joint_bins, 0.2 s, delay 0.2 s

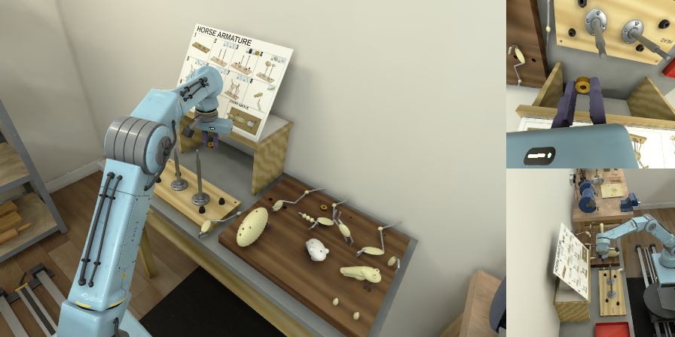R joints -21 34 4 63 -33 100 -30, 600 230 205, 0 -1 -100, -41 91 -1, 20. Torso joints 462. Base. Camera 65 -343 714, 64 46 -61, 62 -78 6

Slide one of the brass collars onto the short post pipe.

112 135 127 118 127 133 151 0 128 128 128 128
